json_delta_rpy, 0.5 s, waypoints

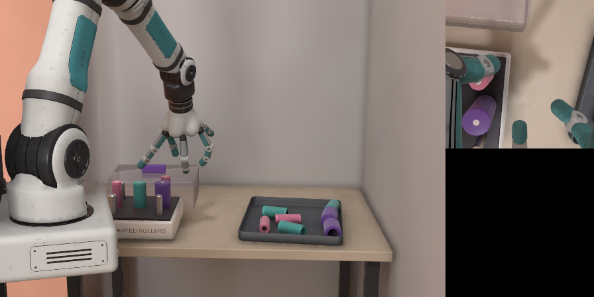R 390 457 169, 12 32 -94, 43 -87 -24, 72, tips 0 -44 147, 113 -36 129, 26 35 147, -26 35 147, -112 -36 130. Base. Camera 84 -1135 554, 24 95 -22, 97 -25 0

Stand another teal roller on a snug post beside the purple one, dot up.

{"arm": {"position": {"x": 49.7, "y": -40.3, "z": -12.6}, "rotation": {"roll": -16.4, "pitch": -7.2, "yaw": 41.0}, "grip": 0.47, "thumb": {"thumb_x": 0.0, "thumb_y": -0.8, "thumb_z": 0.0}, "index": {"index_x": 0.1, "index_y": 0.2, "index_z": 0.2}, "middle": {"middle_x": 0.6, "middle_y": 1.0, "middle_z": -0.1}, "ring": {"ring_x": -0.6, "ring_y": 1.1, "ring_z": -0.1}, "little": {"little_x": -1.2, "little_y": -0.4, "little_z": -1.4}}, "base": {"forward": -0.2, "left": 0.0, "turn_left": 0.0}}
